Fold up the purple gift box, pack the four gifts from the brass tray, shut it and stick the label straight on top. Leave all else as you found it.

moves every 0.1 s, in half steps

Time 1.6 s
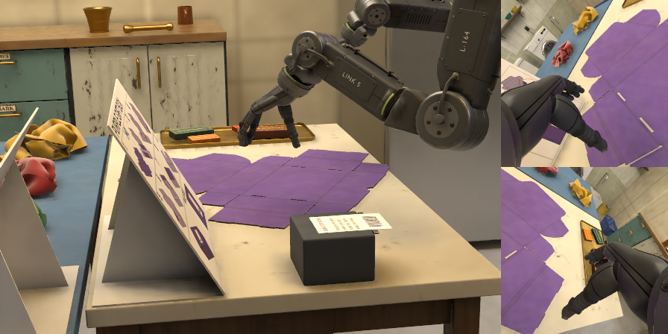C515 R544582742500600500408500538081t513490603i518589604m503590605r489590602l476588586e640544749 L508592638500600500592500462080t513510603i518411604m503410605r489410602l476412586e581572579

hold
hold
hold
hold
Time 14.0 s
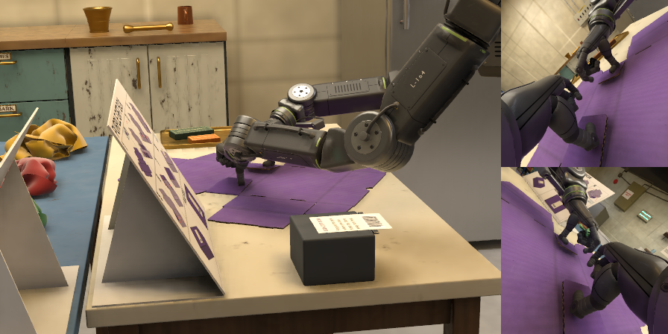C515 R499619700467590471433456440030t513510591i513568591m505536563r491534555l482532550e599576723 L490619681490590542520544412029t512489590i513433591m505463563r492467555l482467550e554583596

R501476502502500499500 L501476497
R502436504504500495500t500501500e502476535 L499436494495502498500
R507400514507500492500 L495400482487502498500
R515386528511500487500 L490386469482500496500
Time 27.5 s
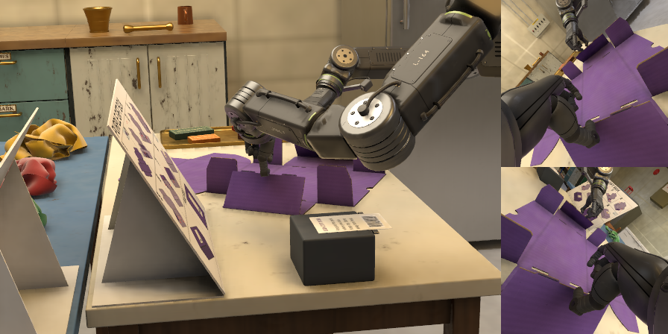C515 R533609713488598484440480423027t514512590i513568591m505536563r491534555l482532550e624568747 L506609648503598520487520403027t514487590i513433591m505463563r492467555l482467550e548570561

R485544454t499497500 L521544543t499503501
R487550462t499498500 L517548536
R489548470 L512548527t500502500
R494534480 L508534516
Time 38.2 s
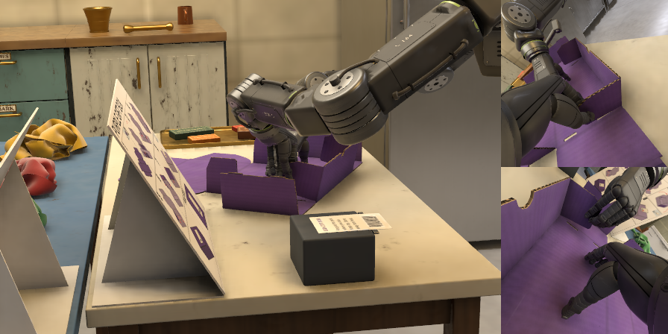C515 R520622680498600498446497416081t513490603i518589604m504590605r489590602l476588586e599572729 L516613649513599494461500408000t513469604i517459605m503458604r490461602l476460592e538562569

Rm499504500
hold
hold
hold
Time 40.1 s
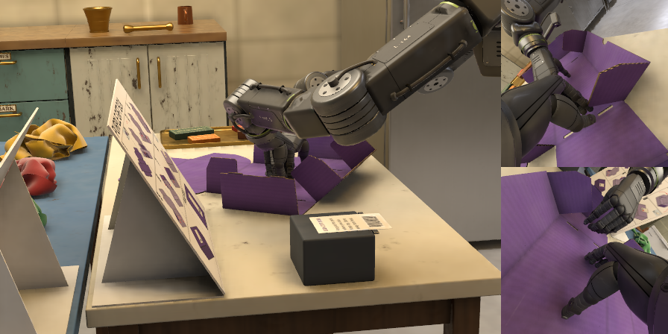C515 R520622680498600498447497416081t513490603i518589604m504590605r489590602l476588586e599572729 L515615649513599494461500408009t513474604i517454606m504452604r490455601l476454592e538563570

Lt499507500i500486499r500489500l500487500
Lt500503500m500493501r500492500
Rt501504501 Lr499494500l501495500
hold
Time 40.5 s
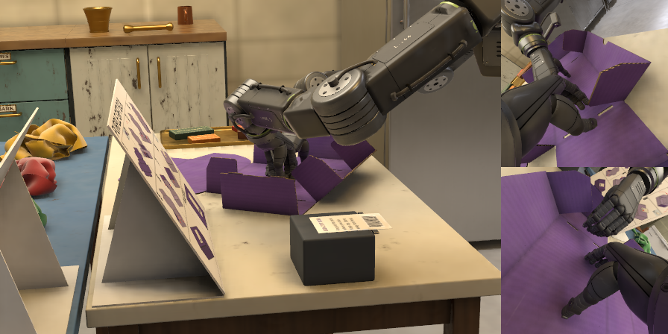C515 R520622680498600498447497416081t513490603i518589604m504590605r489590602l476588586e599572729 L515615649513599494461500408024t513479604i517442605m504443605r490444602l477442592e538563570

L494498501
L473490509501500502500r500499500e483482516
L449480520502500504500e475472529
L433474526503500505500i501501500e470470543
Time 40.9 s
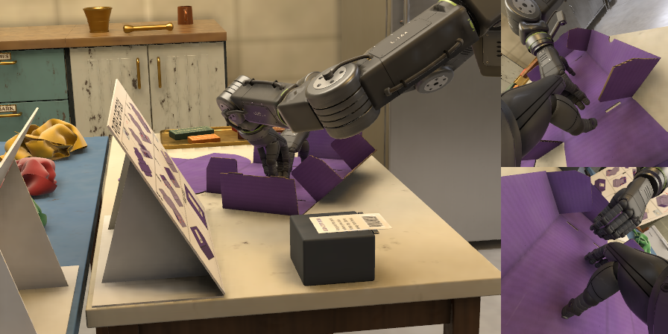C515 R520622680498600498447497416081t513490603i518589604m504590605r489590602l476588586e599572729 L511613651512599495461500408025t513479604i517442605m504443605r489442602l477440592e535561572

L426472527503500505500e470468550
Rt501505501 L427480529e472466558
L429486528502500504500
L429492528
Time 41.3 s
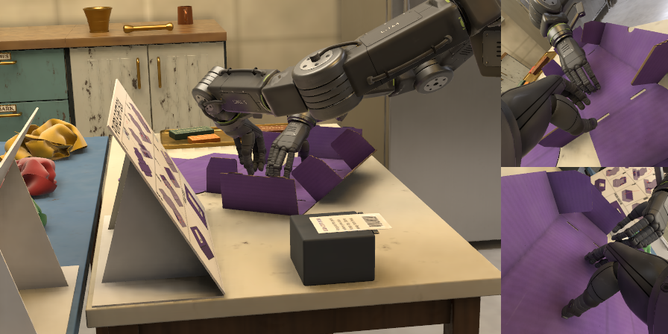C515 R520622680498600498447497416081t513490603i518589604m504590605r489590602l476588586e599572729 L498609656510599496461500408024t513479604i518443605m504443605r489442602l477440592e530555582

L429494528t500497500i500503500m500503500r500503500l500503500e484468581
Rt501504500 L429496528502498504500t500496500i500504500m499505500r500505500l500504500e484464590
L435496527t500496500i500504500l500505500
Rm497503501 L456496519500500504500t500496500i500504500m500505500r500505500l500505500
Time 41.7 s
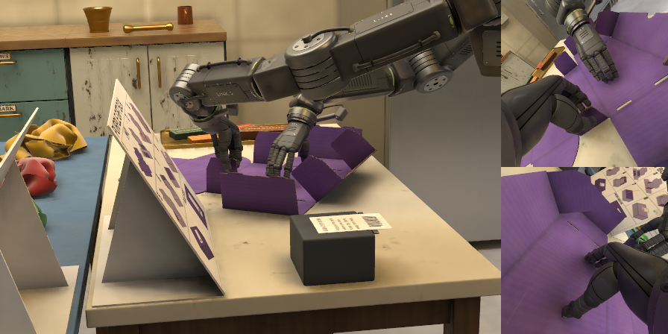C515 R520622680498600498447497415081t513490602i518589604m504591605r489590602l476588586e599572729 L486608661509600497462501408016t513476604i518447605m503447605r489447602l477445592e528550597

Lt500497500i500504500m500505500r500505500l500505500
Lt500497500i500504500m500505500r500505500l500505500
Rm497502502 L496502497t500497500i500505500m500505500r500505500l500506500
Rt501503501 Lt500496500i500505500m500505500r500505500l500506500
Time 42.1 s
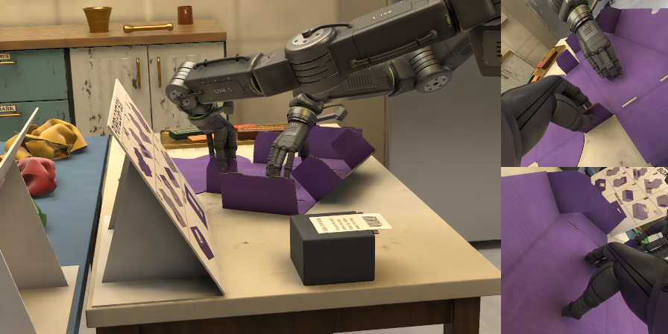C515 R520621680498600498447497415081t513491602i518589604m503590605r489590602l476588586e599572729 L485608662508600496461500408007t513472604i518452605m503453605r489453602l477451592e528548602

Lt500496500i500505500m500505500r500505500l500506500
Rm498502501 Lt500496500i500505500m500504500r500504500
Lt499496500i500504500r500503500
Lt500496499i499502499m500502499r500505500l500504500
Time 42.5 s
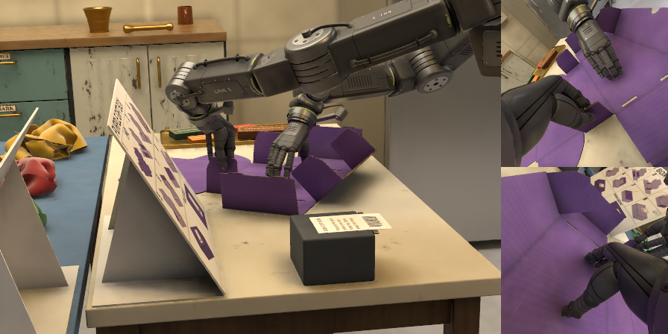C515 R520621680498600498447497415081t513490603i518589604m503590606r489590602l476588586e599572729 L485608662508600496461500408001t513470605i518456606m503457606r489457603l477456592e528548602

Lt501489496i499504498m500503498r500502499
L499504498t502483492i499507496m501505497r501503499
Lt502482492r501504498
Lt502482493i499508497m501506498r501504498l501502499
Li499507497
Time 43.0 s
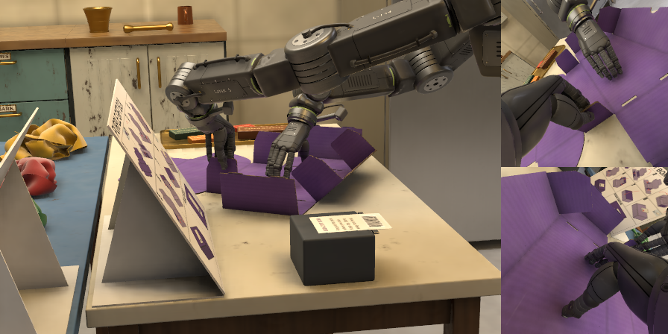C515 R520621680498600498447497415081t513491603i518589604m503590605r489590602l476588586e599572729 L485608662508600497461500408000t513469604i517458605m504458605r489458602l476459592e528548602

hold
Lm500505497r501503499
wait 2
Rm498503500
L501502497
L510500493505498509500
L523498488508498520500
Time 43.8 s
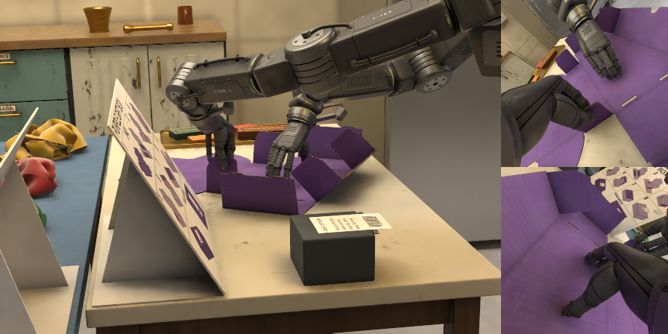C515 R520622680498600498447497415081t513491603i518589604m504590605r489590602l476588586e599572729 L485608662506600497461500408000t513469604i517458604m504458605r490458603l476459592e528549600

Rt500503500 L538496482513498529500
L545496479515500533500i500506498
L548500479515500533500
Rm497502502 L548506479515500528500
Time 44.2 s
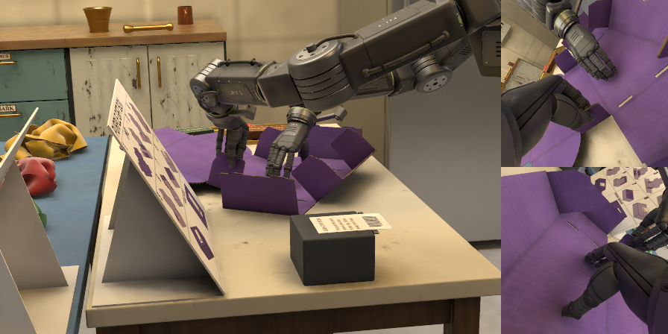C515 R520622680498600498447498415081t513491602i518589604m504590604r489590602l476588586e599572729 L490607659487599504462499408000t511469604i517458605m504458605r490458603l476459592e529552580

L549510481511500521500
L546514480507500514500
L543520482t507481493i500505498m500504498r500503498
L538524482
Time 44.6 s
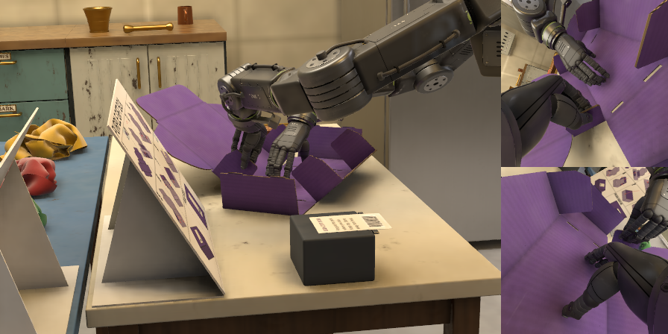C515 R520621680498600498447497415081t513491602i518589604m503590605r489590602l476588586e599572729 L497607657475596510462499408000t509469604i517458605m504458605r490458602l477459592e533554569

L536530483
L535534484t509481492i499504498m500503499r501502499l500501500
L530540484
Rm498501501 L525542487e510508488
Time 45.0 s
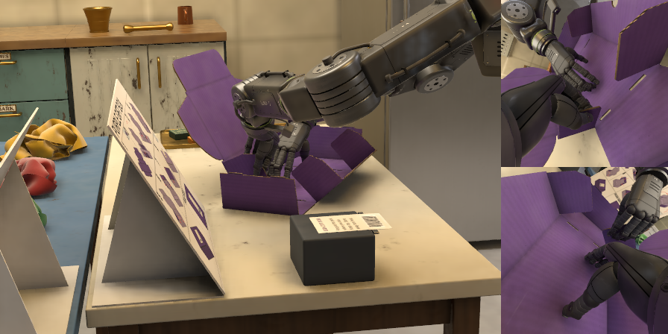C515 R520621680498600498447497415081t513491602i518589604m503590605r489590602l476588586e599572729 L503611655475596510461499408000t510469604i517458605m503458605r490458602l477458592e535555565

L519542490t509481492i500505498r500502499l499502499
L513540491
L507538492
L503536494
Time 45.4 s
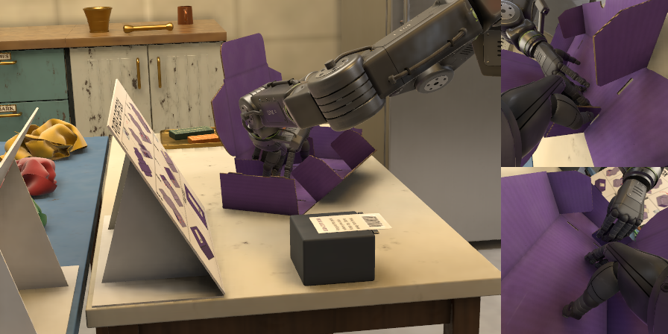C515 R520622680498600498447497415081t513491602i518589604m503590605r489590602l476588586e599572729 L506616654475596510461499408000t513468604i518457605m503457605r489457602l477458592e536556564

L502530495
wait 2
Rm498500502
Lt505483493m501505497l498502499
hold
R501502497t501502501m499500501
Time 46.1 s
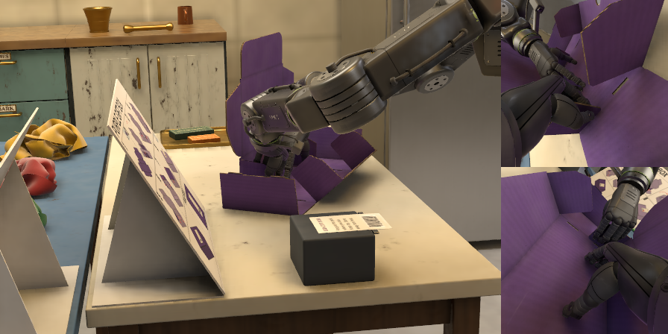C515 R520621680498600498447497416081t512491602i518589604m503590605r489590602l476588586e599572729 L506618653475596510461499408000t514468604i518457605m503457605r489457602l476458592e536557564

R501462497
R511426490507502501500m499499501
R537402476513504511500t500498501m501499500
R565408461518506522500t500497500m501499499
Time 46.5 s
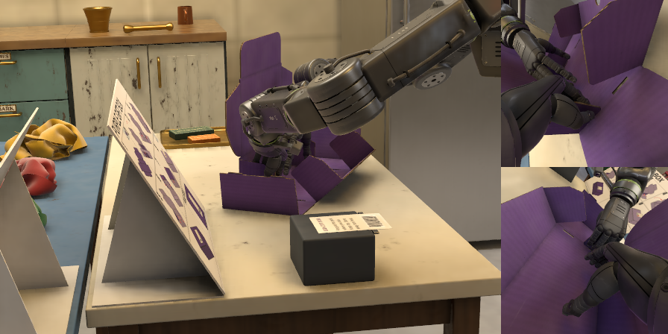C515 R522612679497600501446499416081t513492603i518589604m502590606r489590602l476588586e600570732 L506619653475596510461500408000t514468604i518457605m504457605r489457602l476458592e536557564

R586422448518506526500
R595444439515506524500m501500499 Lt504483493m500505498l499502500
R600470432511506517500
R604492427507506510500
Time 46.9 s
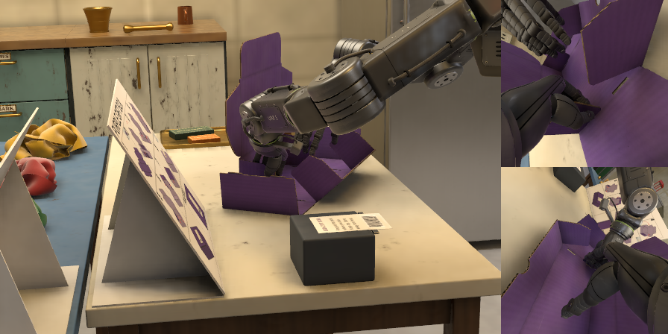C515 R536601670483598512443500418081t513490603i518589604m503589605r489590602l476588586e607571736 L506619653475596510461500408000t514468604i518457605m503457605r489457602l476458592e536557564

R605506425505504504500 Lt503483494l500503499
R604510423504504503500
R601514422504504503500
R588532427506504508500
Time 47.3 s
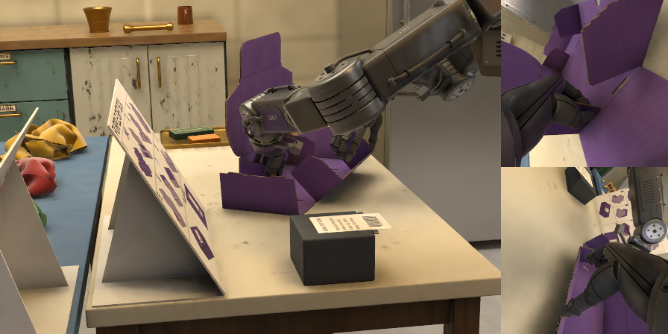C515 R554603657480597515440500420081t513490603i518589604m503589605r489590602l476588586e613579731 L506619653475596510461500408000t514468604i518457605m503457605r489457602l476458592e536557564

R562564433511504517500
R538576448515502519500
R519556467512500514500
R508526485506498508500
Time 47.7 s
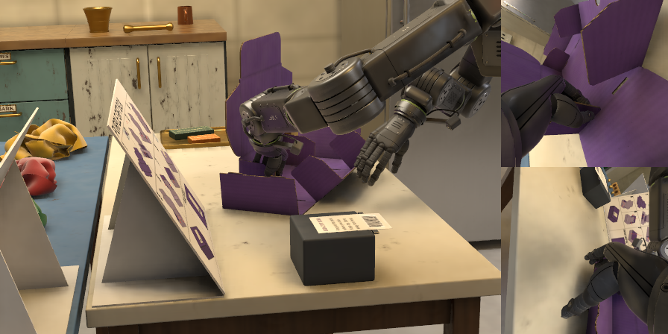C515 R562613648472593522439500421081t513490603i518589604m504589605r489590602l476588586e619586723 L506619653475596510461500408000t514468604i518457605m503457605r489457602l476458592e536557564

hold
R500502500
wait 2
Lt503483493m500504499l501503499
hold
R498500501
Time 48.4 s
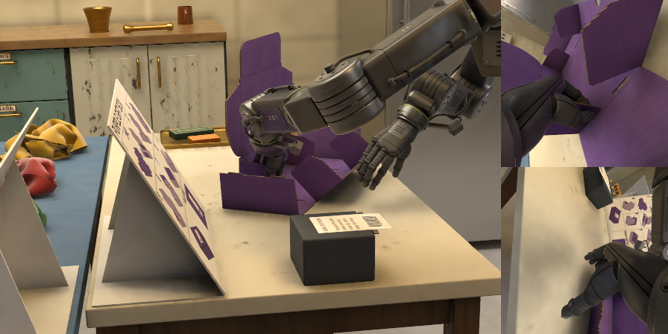C515 R563614647470593523439500420081t513490603i518589604m504589605r489590602l476588586e620586723 L506619653475596510461500408000t513467604i518457605m503457605r489457602l476458592e536557564

hold
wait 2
R484512508505500504500 L499512498
R465520516506500508500
R453512522506500508500 L497510499
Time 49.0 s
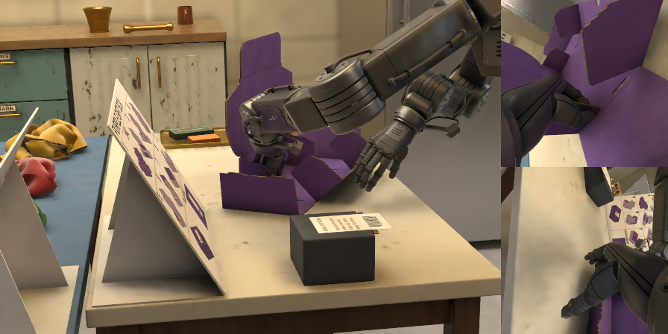C515 R560615649468592524439500421081t513490603i518589604m504589605r489590602l476588586e619586723 L506619653475596510461500408000t513467604i518457605m503457605r489457602l476458592e536557564

R450498522
R454486520
R453480518
R456482519
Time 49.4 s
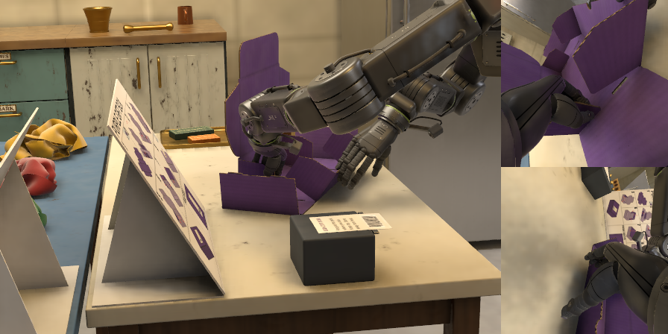C515 R552614652466591525440500420081t513490603i518589604m504589605r491590602l476588586e615584724 L505619653475596510461500408000t514467604i518457605m503457605r489457602l476459592e536557565

R456484519
R459488517r498501500 Lt502484493m501505498l502503499
R463492515
R474496511
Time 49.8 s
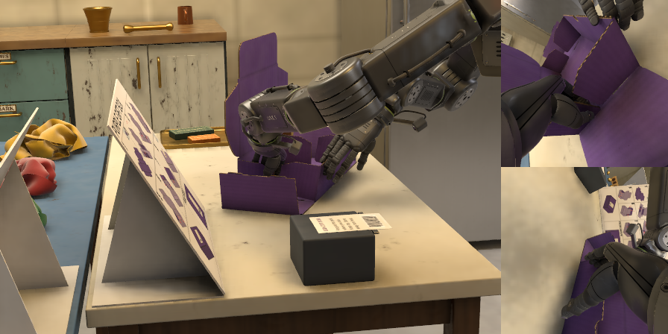C515 R545612655466591525440500420081t513490603i518589604m504589605r493589603l475588586e611582725 L505619653475596510461500408000t513468604i518457605m503457605r489457602l476459592e536557565

Rr496502499l502500500 L504512498501498502500
Rr496503499 L505512497507498512500
R498502501l503500500 L507514496511498526500
Rr495504499l504500499 L508514494514498536500
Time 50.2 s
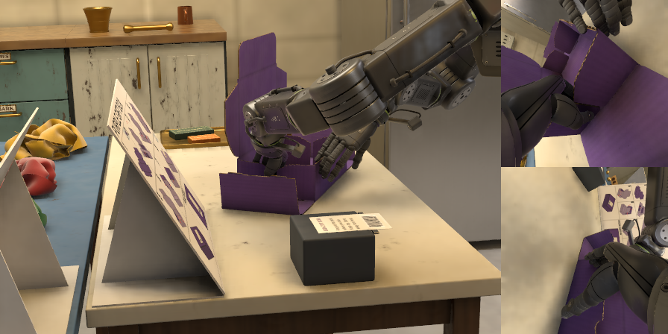C515 R543611656466591525440500420081t513490603i518589604m504590605r493588602l474588586e610581726 L505619654471595512462500408000t513468604i518457605m503457605r489458602l476459592e537558563

Rr494504499 L509514495516500539500
R500502500r493505499 L509514495517500541500
Rl504501499 L509514495518500538500
Rr492505499 L507512496512500527500
